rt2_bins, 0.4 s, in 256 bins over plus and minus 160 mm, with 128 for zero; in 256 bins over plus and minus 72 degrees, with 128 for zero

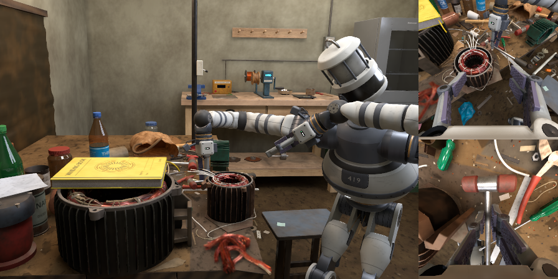R 352 -462 68, 10 16 -98, -51 -84 -19, 11. L 334 -177 236, 14 -78 -61, -98 -17 0, 84. Camera 1278 364 532, -73 -64 -24, -66 75 1

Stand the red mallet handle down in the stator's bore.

0 127 124 163 128 127 128 255 128 128 128 128 128 128 77
